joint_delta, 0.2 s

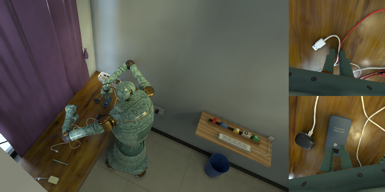R joints 121 15 -123 108 -98 69 101, 445 -57 352, 0 -1 -100, -58 -81 1, 16. L joints 66 59 -70 104 102 -101 1, 477 324 274, 0 0 -100, -95 -31 0, 13. Torso joints 248. Base. Camera -570 743 2120, 35 -50 -80, -71 -69 12

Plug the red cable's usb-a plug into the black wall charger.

L511513502523520482487500 B500500500
